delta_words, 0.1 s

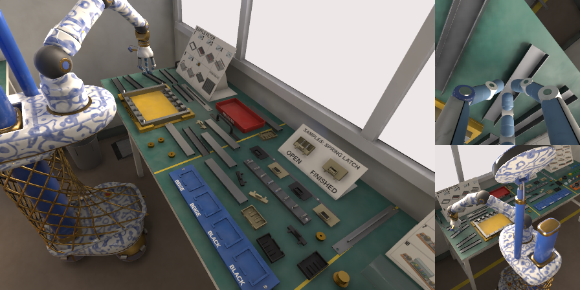R -376 636 1369, 0 100 0, 69 0 72, 13, tips 0 -15 146, 12 7 146, -12 7 146. Base. Camera 677, 4 66 75, 100 -6 0

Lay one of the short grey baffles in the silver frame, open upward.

R down 4 away 2 tipaway 1 open 1t500501499i500500500m500500500
